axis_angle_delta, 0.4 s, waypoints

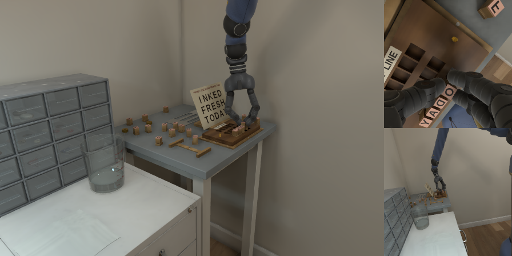R -97 -943 53, -8 18 -98, -86 48 16, 5, tips 0 -15 177, 15 8 175, -15 16 178. Base. Camera 445 -89 409, -34 -87 -36, -93 37 -1

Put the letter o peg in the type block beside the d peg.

position: 0.3 0.1 -0.2; rotation: -0.85 0.53 0.09 5.7; gripper: 0.0; thumb: 0.0 0.6 -0.2; index: 0.0 0.1 0.1; middle: 0.0 -1.0 -0.3
base: 0.0 0.0 0.0
